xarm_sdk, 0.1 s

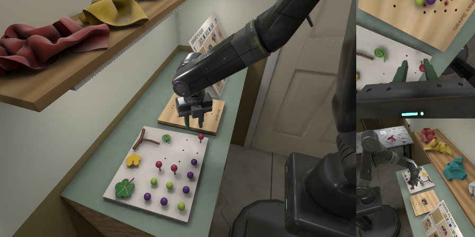R 510 -61 89, 0 -1 -100, -84 -55 0, 36. Base. Camera 356 394 583, 31 -66 -69, -93 -37 -6
arm.set_servo_cartesian([510.0, -61.5, 89.4, 179.9, -0.4, -56.9])
arm.set_gripper_position(280)
base.move(0.0, 0.0, 0.0)

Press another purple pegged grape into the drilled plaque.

arm.set_servo_cartesian([492.0, -7.5, 90.0, 180.2, 0.0, -56.3])
base.move(-0.1, -0.1, 0.0)
